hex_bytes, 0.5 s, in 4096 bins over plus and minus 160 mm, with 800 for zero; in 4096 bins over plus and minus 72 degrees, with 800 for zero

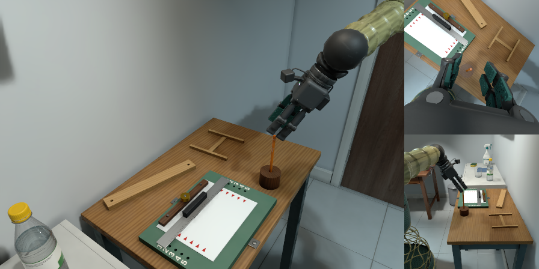R 185 392 658, -49 86 13, 26 0 97, 50. Base. Camera 1375, -2 53 85, 100 4 0

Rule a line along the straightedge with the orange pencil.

75080EA167F980B7FBAF1800800800
